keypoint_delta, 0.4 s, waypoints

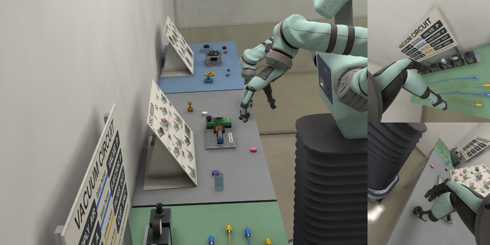R 241 848 1934, 0 100 0, -25 0 -97, 37, tips 13 14 105, 20 64 105, 5 64 105. L 151 480 1044, 0 100 0, 83 0 56, 81, tips 13 10 103, 18 -89 104, 3 -90 105. Base. Camera 922, -3 43 90, 100 7 0

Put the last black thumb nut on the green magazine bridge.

R486534496499500496501500504t500500500i500500500m500500500 L501500499499501500499501500t500500500 B500500500
